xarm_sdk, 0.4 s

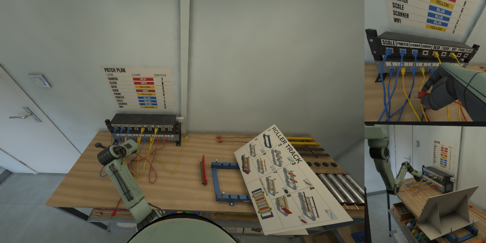R 595 352 97, 21 34 -92, 85 -52 0, 0, tips 14 45 148, 22 72 151, 8 54 76, -14 51 67. Base. Head 0 41. Camera 114 0 782, 75 0 -66, 0 -100 0
arm.set_servo_cartesian([595.0, 352.3, 97.0, 180.0, -23.4, 58.4])
arm.set_gripper_position(0)
arm.move_thumb(14.4, 45.3, 148.5)
arm.move_index(22.3, 72.1, 151.0)
arm.move_middle(8.4, 54.2, 75.8)
arm.move_ring(-13.7, 51.4, 67.4)
base.move(0.0, 0.0, 0.0)
head.move(0.2, 41.4)

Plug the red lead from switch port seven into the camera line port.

arm.set_servo_cartesian([588.9, 347.2, 112.8, 179.9, -23.0, 58.5])
arm.move_thumb(23.4, 81.5, 132.6)
arm.move_index(28.0, 34.8, 133.3)
arm.move_middle(8.4, 53.4, 76.4)
arm.move_ring(-13.6, 50.5, 68.0)
